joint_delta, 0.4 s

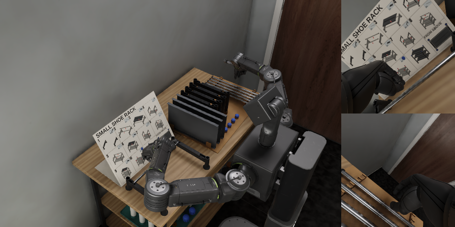R joints 103 65 -120 48 74 -67 79, 518 -683 98, 7 7 -99, 4 -100 -7, 17, tips 13 24 104, 20 54 105, 5 53 105, -8 34 56, -18 33 50. L joints 103 55 -107 121 57 -66 73, 515 181 111, 0 0 -100, -100 4 0, 0, tips 12 -35 104, 20 -42 105, 4 -41 105, -8 -35 51, -18 -34 46. Torso joints 638. Base. Camera -214 1020 1407, 44 -60 -67, -81 -59 0

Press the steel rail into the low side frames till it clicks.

R498498500497500501499501t500500500i500500500m500500500r500500500l500500500 L499503500499500502497500t500498499i499502500m501501499r500500500l501501500 B500500500
